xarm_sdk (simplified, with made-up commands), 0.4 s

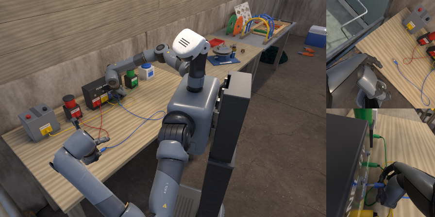R 639 -304 38, 48 7 -87, -60 -70 -39, 3, tips 16 32 108, 25 57 109, 6 45 63, -14 43 56. L 363 265 240, -12 -84 -52, -57 -37 73, 48, tips 17 -2 124, 28 -90 125, 6 -44 75, -13 -40 66. Base. Camera -74 740 898, 26 -74 -61, -94 -33 0
right.set_servo_cartesian([638.7, -304.5, 38.0, -156.2, -17.3, -48.1])
right.set_gripper_position(23)
right.move_thumb(16.4, 31.6, 107.5)
right.move_index(24.8, 56.7, 108.7)
right.move_middle(5.6, 44.7, 63.3)
right.move_ring(-13.6, 43.3, 55.8)
left.set_servo_cartesian([363.4, 265.3, 240.4, 125.4, -25.8, -25.2])
left.set_gripper_position(429)
left.move_thumb(17.1, -2.2, 123.9)
left.move_index(27.6, -90.4, 124.6)
left.move_middle(5.6, -43.9, 75.3)
left.move_ring(-13.1, -40.0, 66.4)
base.move(0.0, 0.0, 0.0)

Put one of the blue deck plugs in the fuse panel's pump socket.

right.set_servo_cartesian([647.6, -307.9, 38.7, -156.1, -17.4, -48.1])
right.set_gripper_position(0)
right.move_thumb(18.6, 43.7, 102.5)
right.move_index(23.8, 45.1, 102.7)
right.move_middle(5.6, 44.7, 63.4)
right.move_ring(-13.5, 42.8, 56.2)
left.set_servo_cartesian([363.4, 265.4, 240.4, 125.4, -25.8, -25.2])
left.set_gripper_position(430)
left.move_thumb(17.5, -3.0, 123.6)
left.move_index(27.2, -90.6, 124.6)
left.move_middle(5.6, -43.6, 75.4)
left.move_ring(-13.2, -40.0, 66.1)
